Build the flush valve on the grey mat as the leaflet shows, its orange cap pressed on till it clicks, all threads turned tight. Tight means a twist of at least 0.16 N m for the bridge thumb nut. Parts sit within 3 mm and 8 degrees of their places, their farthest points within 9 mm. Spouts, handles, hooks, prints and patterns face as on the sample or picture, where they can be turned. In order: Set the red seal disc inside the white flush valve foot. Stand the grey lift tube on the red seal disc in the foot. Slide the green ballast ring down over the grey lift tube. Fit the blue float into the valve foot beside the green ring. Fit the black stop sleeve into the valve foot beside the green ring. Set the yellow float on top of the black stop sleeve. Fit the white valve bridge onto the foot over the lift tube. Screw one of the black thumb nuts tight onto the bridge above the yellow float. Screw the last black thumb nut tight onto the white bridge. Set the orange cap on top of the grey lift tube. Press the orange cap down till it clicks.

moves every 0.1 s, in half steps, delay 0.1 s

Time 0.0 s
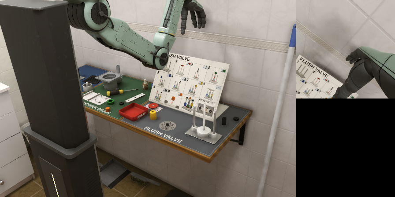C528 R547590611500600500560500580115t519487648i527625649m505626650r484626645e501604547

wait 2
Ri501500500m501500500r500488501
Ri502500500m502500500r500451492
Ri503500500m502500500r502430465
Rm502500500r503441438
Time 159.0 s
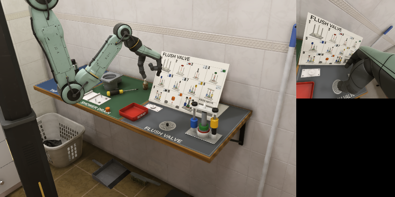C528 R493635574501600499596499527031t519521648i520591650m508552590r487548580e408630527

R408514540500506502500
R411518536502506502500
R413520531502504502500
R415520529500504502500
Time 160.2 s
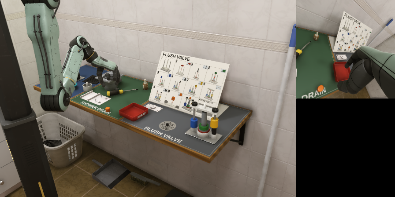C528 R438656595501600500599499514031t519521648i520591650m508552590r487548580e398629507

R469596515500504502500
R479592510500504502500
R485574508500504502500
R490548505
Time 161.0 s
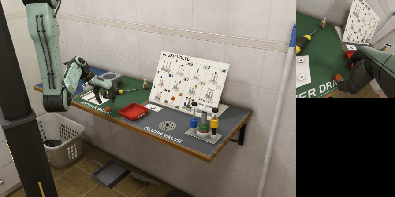C528 R431682598500600500600500508031t519521648i520591650m508552590r487548580e400629505

hold
R500512500t500501500i499499500
R500524500t500505500i499496500
R502532500
R502534502i500495500
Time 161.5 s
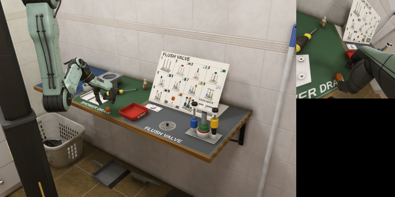C528 R431684598500600500600500508029t519523648i519590650m508552590r487548580e400629505

R500534502t500503500i501495500
R500530500t500503500i501495500
R500520500t500503500i501495500
R500512500t500503500i500495500
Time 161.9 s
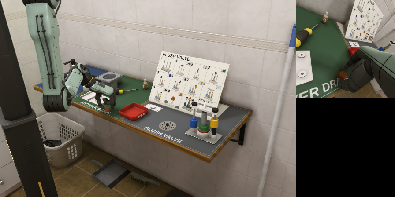C528 R431692598500600500600500508021t519527648i520584650m508552590r487548580e400629505

Rt500503500i500495500
Rt500503500i500495500
Rt500504500i501495500
Rt500504500i501495500
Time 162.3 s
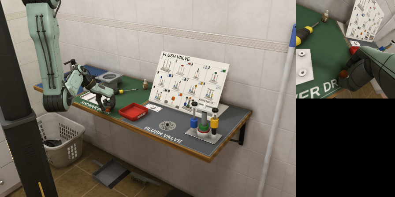C528 R431693598500600500600500508015t520531648i520578650m508552590r487548580e400629506

Rt500504500i501495500
Rt500501500i500498500
Rt500506499i500494498m500500498r500500498
Rt501511497i501490496m500499496r500500496
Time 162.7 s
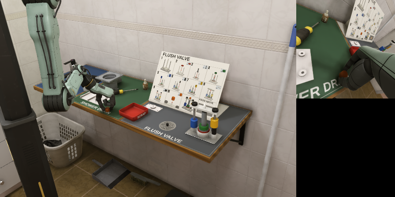C528 R431693598500600500600500508011t520533649i521574651m508552590r487548580e400629506

R500498500t501513497i502489496
R500488500t501514497i502488497m500500496r500500496
R500472500m500500496r500500497
R502444500m500500496r500500497
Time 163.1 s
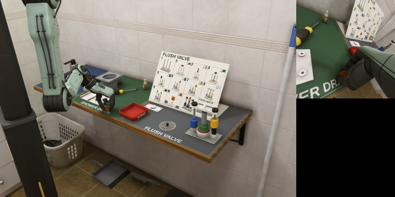C528 R431692598500600500600500508009t519534648i521573650m508552586r487549575e400629505

R506418497498498500500t502512497m500500496r500501497
R514406497498496500500
R524402495500496500500m500500496r500501497
R537402492500494500500
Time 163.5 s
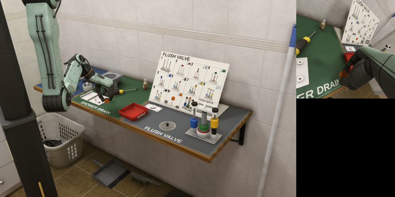C528 R433676598500600500600500510009t519534649i521573650m508552581r487549572e399629505

R549408487498492500500m500501497r500501497
R563416483498490500500
R573426482500490498500
R579442482500488498500m500501499r500501499
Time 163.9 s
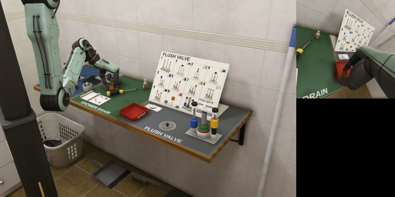C528 R443655595499600500599501516010t519534649i521573650m509553577r487551568e397629508

R580454479500488498500
R580462479500488498500
R580466479500486498500
R582470479500486498500
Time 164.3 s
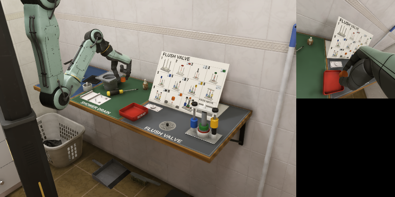C528 R461644590499600500597501525010t519534649i521573650m509554576r487551567e395630515

R586472479500488498500
R588472477500486498500
R590472472500484498500
R591474468500484498500
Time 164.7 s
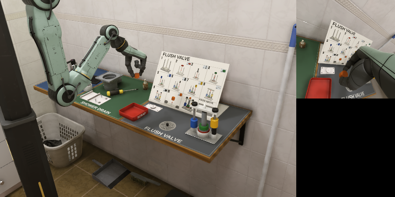C528 R480637585499600500593501536010t519534649i521573650m509554576r487551567e402630524

R595478464500482498500
R596482460500482498500
R594488456500482500500
R591492450500480500500
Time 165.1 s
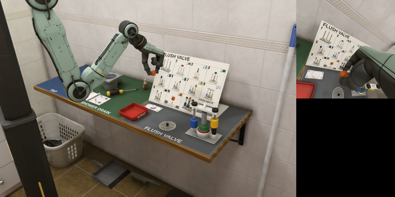C528 R501632577500600500587500549010t519534649i521573650m509554576r487551567e417629530

R591498446500478498500
R588504442500478498500
R584512437500478498500
R579516433500476498500
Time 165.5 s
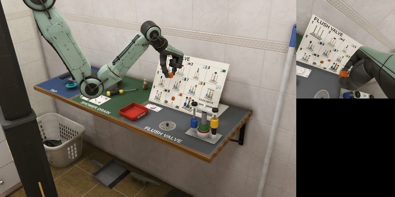C528 R521632566499600500578501563010t519534649i521573650m509554576r487551567e433625529

R575522432500476498500
R571528430500478498500
R567534427500478500500
R562536425500476500500
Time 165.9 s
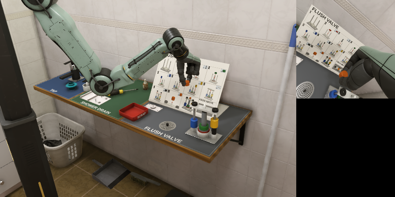C528 R539637550500600500565500576010t519534649i521573650m509554576r487551567e447619523

R557536430500478498500
R552532438500480498500
R538522456500486498500
R521514472498492498500
